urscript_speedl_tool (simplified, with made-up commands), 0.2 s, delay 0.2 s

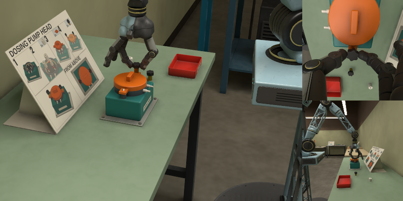R -31 707 1548, 0 100 0, -96 0 28, 23, tips 0 -24 175, 30 98 175, 0 22 178, -30 95 176. Camera 856, 1 48 88, 100 -3 0

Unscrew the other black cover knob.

speedl(in_tool([-0.001, 0.002, -0.001, -0.01, -0.03, -1.74]), a=5)
rq_move(242)
set_thumb([0.000, 0.000, 0.000])
set_index([0.000, 0.000, 0.000])
set_middle([0.000, 0.000, 0.000])
set_ring([0.000, 0.000, 0.000])
